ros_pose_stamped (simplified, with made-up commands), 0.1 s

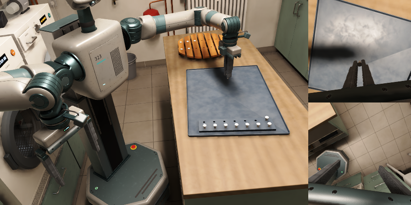R 402 -451 243, 0 0 -100, 0 -100 0, 128. L 533 404 93, 1 0 -100, 79 -62 1, 14. Base. Camera 901 -672 791, -51 62 -60, 82 56 -12
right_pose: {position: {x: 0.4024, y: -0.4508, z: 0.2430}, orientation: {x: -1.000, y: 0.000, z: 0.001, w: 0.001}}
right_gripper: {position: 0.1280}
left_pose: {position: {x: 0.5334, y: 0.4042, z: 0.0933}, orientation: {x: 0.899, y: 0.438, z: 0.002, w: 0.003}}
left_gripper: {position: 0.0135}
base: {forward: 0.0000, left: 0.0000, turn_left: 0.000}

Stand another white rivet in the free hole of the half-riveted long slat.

right_pose: {position: {x: 0.4024, y: -0.4509, z: 0.2431}, orientation: {x: -1.000, y: 0.000, z: 0.001, w: 0.001}}
left_pose: {position: {x: 0.4797, y: 0.4537, z: 0.0925}, orientation: {x: 0.899, y: 0.439, z: -0.001, w: 0.000}}
left_gripper: {position: 0.0003}
base: {forward: 0.0000, left: 0.0001, turn_left: 0.000}
